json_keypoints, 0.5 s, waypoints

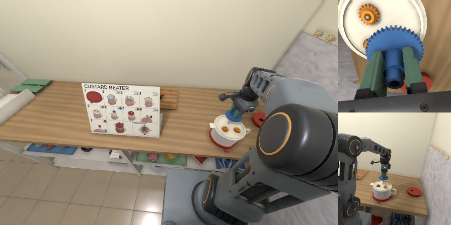R 407 -124 202, 0 0 -100, 97 23 0, 24. Base. Camera 17 173 627, 65 5 -76, 8 -100 0
{"arm": {"points": [407.2, -123.9, 321.6, 386.0, -128.9, 201.5, 428.8, -118.8, 201.6]}, "base": [0.0, 0.0, 0.000]}

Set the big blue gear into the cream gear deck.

{"arm": {"points": [407.3, -123.8, 307.4, 397.5, -126.1, 187.4, 417.3, -121.4, 187.4]}}
